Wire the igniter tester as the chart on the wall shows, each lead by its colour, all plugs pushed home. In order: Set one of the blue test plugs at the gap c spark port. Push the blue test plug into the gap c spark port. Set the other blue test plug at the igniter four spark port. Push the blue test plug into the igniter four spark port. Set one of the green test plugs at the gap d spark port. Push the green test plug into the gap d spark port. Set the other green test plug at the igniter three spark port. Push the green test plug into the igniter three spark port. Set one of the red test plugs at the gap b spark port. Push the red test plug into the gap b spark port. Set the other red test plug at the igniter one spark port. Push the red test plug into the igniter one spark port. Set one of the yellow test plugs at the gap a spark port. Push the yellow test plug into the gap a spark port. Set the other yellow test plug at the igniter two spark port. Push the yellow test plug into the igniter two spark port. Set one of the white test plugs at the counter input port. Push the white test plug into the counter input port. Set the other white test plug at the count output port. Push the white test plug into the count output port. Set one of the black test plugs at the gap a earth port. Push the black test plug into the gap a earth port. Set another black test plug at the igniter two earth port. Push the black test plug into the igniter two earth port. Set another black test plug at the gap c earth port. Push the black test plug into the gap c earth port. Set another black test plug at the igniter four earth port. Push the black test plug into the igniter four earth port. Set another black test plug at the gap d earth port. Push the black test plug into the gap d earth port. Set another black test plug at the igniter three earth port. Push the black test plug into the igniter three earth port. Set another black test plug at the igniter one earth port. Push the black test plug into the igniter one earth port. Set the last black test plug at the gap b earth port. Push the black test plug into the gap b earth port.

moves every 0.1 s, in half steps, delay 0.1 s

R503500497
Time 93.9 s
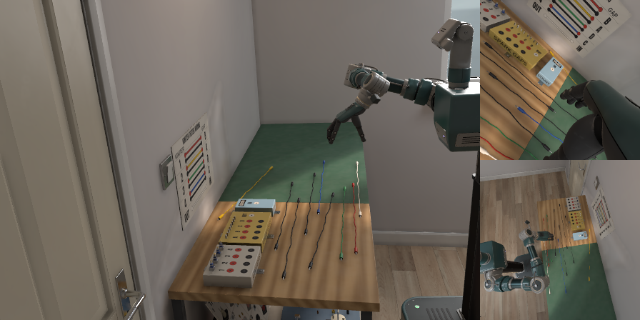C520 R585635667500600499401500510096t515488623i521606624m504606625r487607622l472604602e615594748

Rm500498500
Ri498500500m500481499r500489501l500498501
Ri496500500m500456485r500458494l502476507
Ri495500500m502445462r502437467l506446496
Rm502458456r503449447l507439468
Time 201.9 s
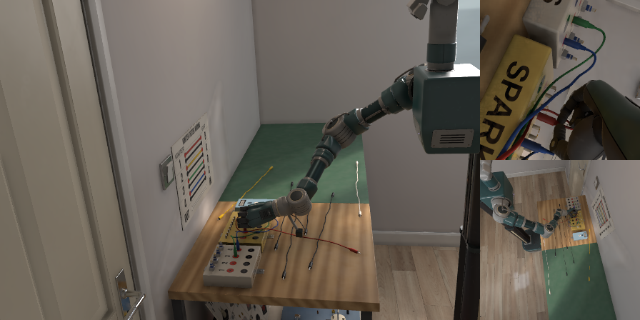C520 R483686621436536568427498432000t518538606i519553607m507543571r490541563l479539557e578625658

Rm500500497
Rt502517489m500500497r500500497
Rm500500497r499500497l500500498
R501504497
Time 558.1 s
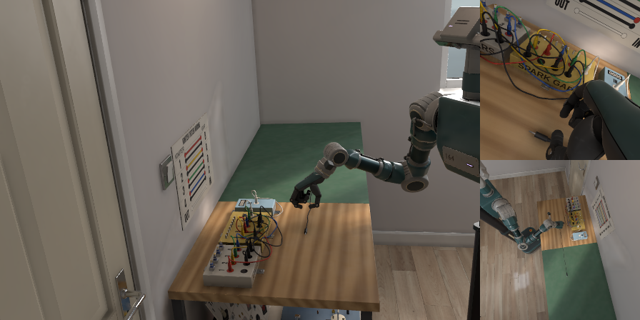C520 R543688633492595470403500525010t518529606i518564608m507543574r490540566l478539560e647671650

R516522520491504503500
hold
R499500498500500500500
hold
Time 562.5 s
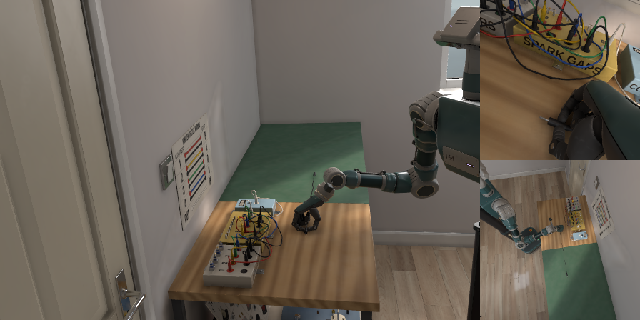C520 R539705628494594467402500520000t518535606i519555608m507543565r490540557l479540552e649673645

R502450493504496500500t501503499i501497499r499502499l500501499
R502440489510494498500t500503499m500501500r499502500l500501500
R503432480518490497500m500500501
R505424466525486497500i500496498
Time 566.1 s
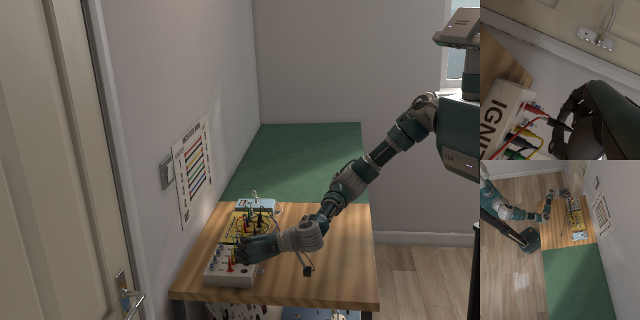C520 R482681560435531569427497432000t518535606i519555608m507545563r490543556l478542551e576656612

Ri501497498m500500502r500500501
hold
hold
R504496500
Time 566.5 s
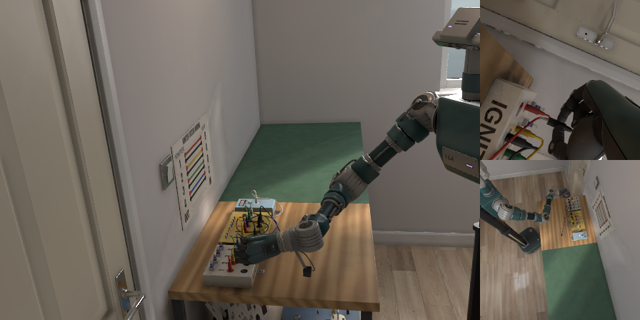C520 R482681560435531569427497432000t518535606i519555608m507545565r490543557l478541552e576656612

hold
hold
hold
R499512498502500499500
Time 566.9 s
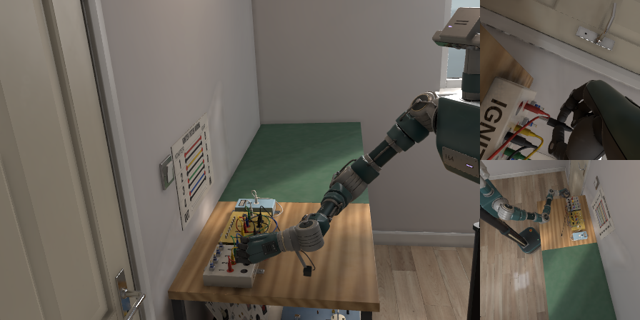C520 R482681560435531569427497432000t518535606i519555608m507545565r490543557l478541552e576656612

R499524498
R501528497
R502524499
R503520501
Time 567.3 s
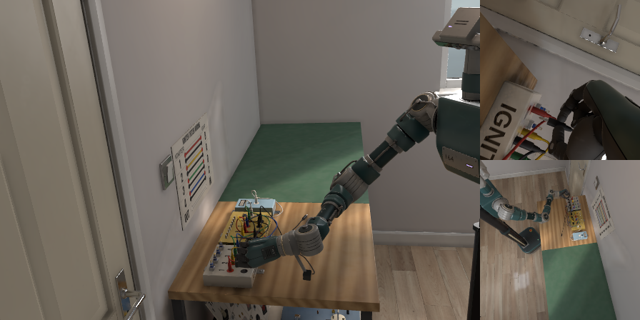C520 R481685560435531569427498432000t518535606i519555608m507545565r490543557l478541552e577657610

R503516501
R504512499
R504508499
R504504499
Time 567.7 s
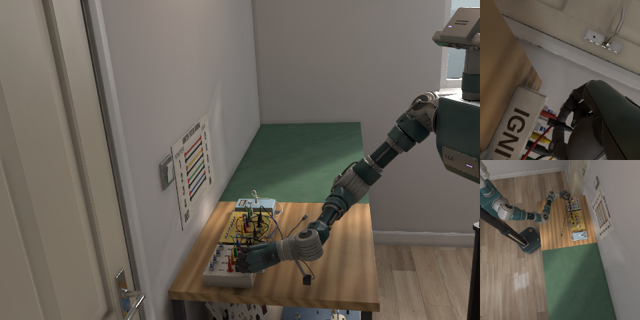C520 R481689560435531569427498432000t518535606i519555608m507545565r490543557l478541552e577658610

hold
hold
hold
Rt501505499i500495498r500500501l500500501
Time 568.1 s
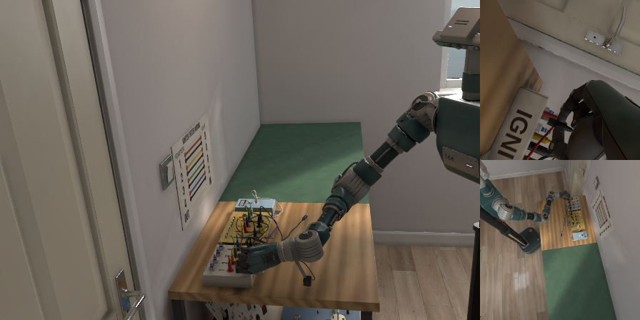C520 R481689560435531569427497432000t518535606i519555608m507545565r490543557l478541552e577658610

R502500499t502507497i501493496
R502502499t502509496i502492495m500500499r500500499l500501500
R502506499497500499500t502510496i502491495
R502508499497500497500t502511495i502489494m500500498l500500499
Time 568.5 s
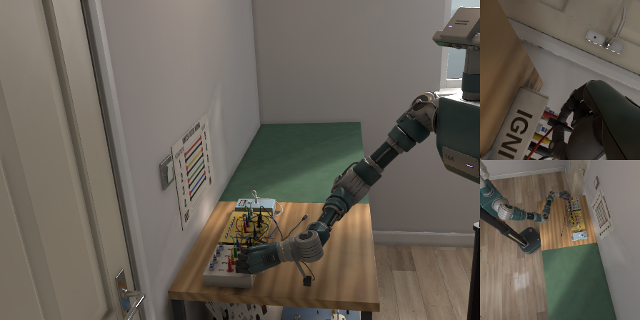C520 R481689560435531569427497432000t518535606i520555608m507545565r490542557l478542552e577658609

R504512499496500495500t502513493i501487492l500500499
R504512499496500495500t503515492i503486491
R504512499t504516490i504484489r499501499e497496503
Rt504518489i504483488
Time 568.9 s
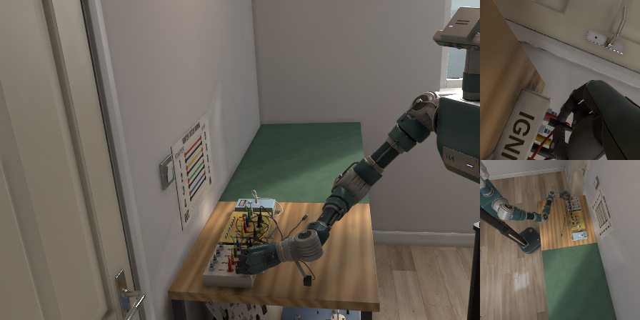C520 R481691560436535568427497432000t517536606i519555608m507545563r490543556l478542551e577658610

hold
hold
R502500499t502509495i502491494
R502496499t500499500i500499500
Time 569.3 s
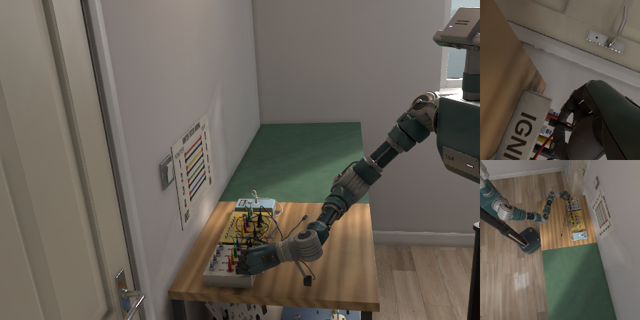C520 R481691560436535568427498432000t518536606i519555608m507545563r489543556l478542551e577657610

R502494499i500501500
Rt500498500i500502500
R503488501500500500500t500498500i500502500
R503480501t500497501i500503500
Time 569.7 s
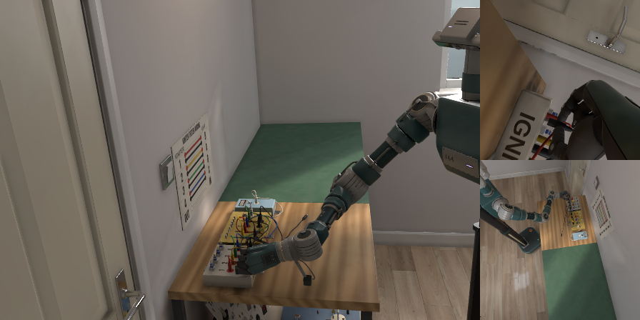C520 R481689560436535568427498432003t518533606i519558608m507545563r489543556l478542551e577657610

R503476501t500498500
R503480501t500500499m500500501r500499501l500500501
R502486499t500502500i499502500m500499505r501498503l501498503
Rm500498507r501497505l501497504
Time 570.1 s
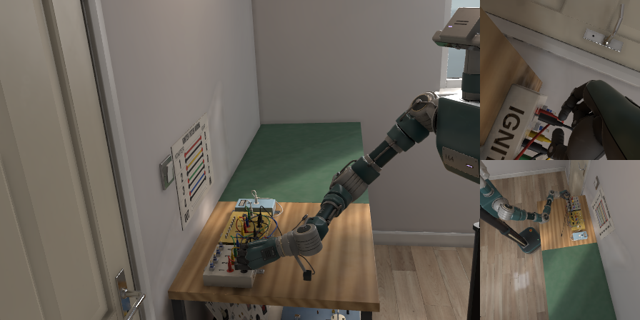C520 R481686560436536568427498432004t518533606i518560608m507544566r490542558l478541553e576657612

R502498499t500501500m500499507r500499506l501499504
Rt500502500i501496500m499500507r500499507l501499506
Rt500504500i501494500
Rt500504500
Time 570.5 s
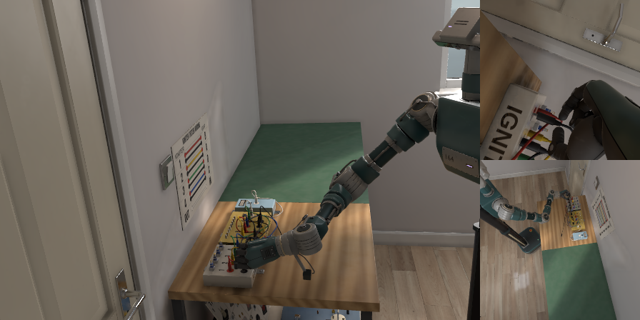C520 R481686560436536568427498432000t518536607i519557609m506543574r490540566l479539559e576657612

Ri500494500l500500501
Rt500502500i500495499
Rt500498500i500499499
Rt501506496i502492495m500500499r500500499l500500499
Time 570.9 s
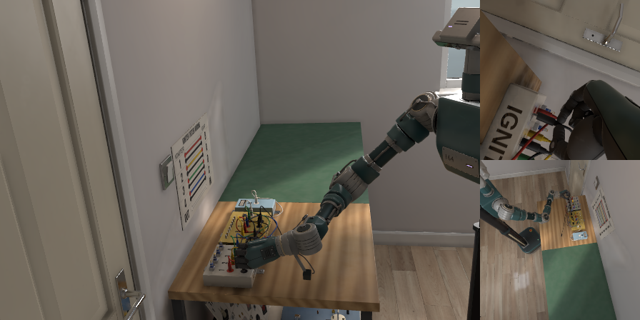C520 R481686560436535568427498432000t517536607i519554609m506543574r490540566l479539560e576657612

Rt502514491i503485490m500500497r500500497l501500497
Rt503518488i504482487
Ri503483488m500500497r500500497l501501497
Rm500500497r500500497l501500497
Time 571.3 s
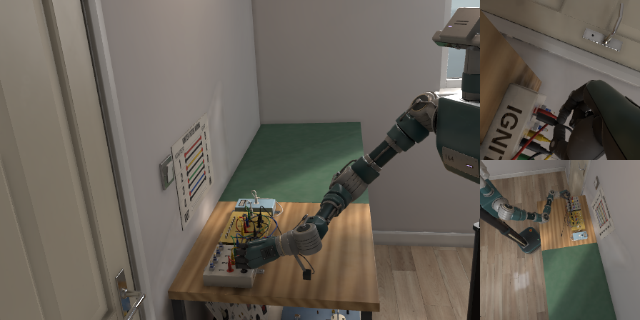C520 R481686560436535568426498432000t518538606i519552607m506543571r490540562l479539556e576657612

Rm500500497r500500497
Rt502518489m500500497r500500497l500500498
Rm500500497r500500497l500500498
R504504499
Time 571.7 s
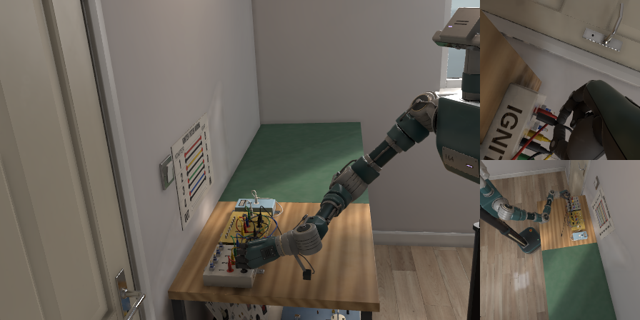C520 R481686560436535568427498432000t518538606i519552608m506543567r491540559l479539554e576657612

R504510499i504483488m500500497r500501498l500501498
R504516499501500497500
R506522500
R504524500m500501498r499501499l500501499
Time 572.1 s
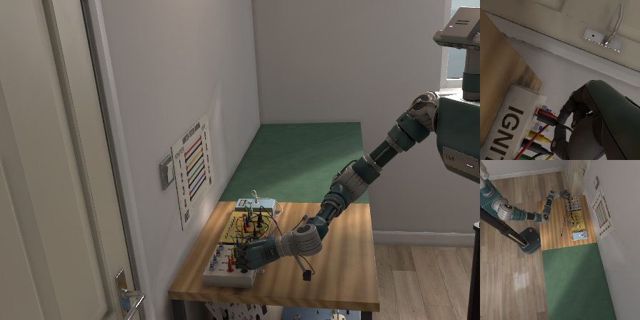C520 R481687560436535568427498432000t516538606i519552608m506544564r491541557l479540552e576657611

R505528502
R506532504
R508536505r500501499l500501499
hold
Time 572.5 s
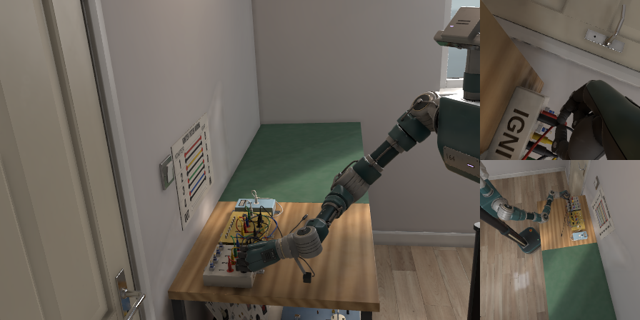C520 R481688560436535568427497432000t515538606i519553608m506545563r490542556l478541551e577657610

R506528504501500497500
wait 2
R506522504t504515491i503485489m500500501r500501500l500500501
R506514504t503506496i501495495m500499505r500500503
R505508502t502495500i499507499m500499510r500498508l501498505
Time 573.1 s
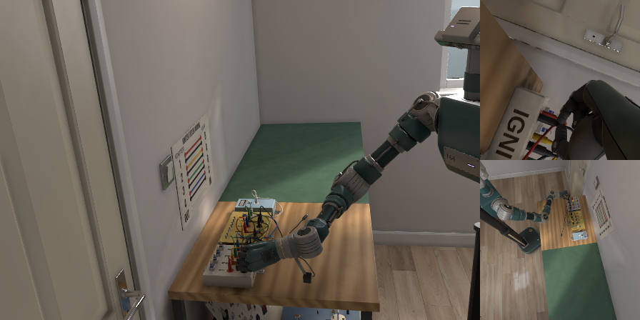C520 R481688560436536568427497432000t515538606i519553608m506544563r490542556l478542551e577657611

R507502502t502491502i499511500m500500507r500498506l501497508
R511492496t502490503i498512501m500500503
R515474488t501494501i499507501m500500502r500500502
R523460481m500500502r500500502
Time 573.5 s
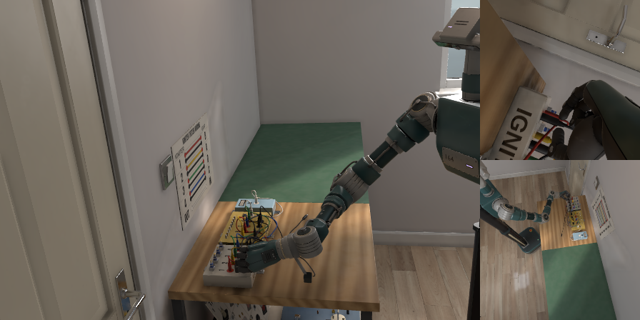C520 R482688560436536568427498432009t518529607i518564608m506544571r490540563l479539559e577657611

R527450475t500500499i500499500r500500502l500500501
R530438472i500499500m500500502r500500502
R530428467e488486490
R532422467
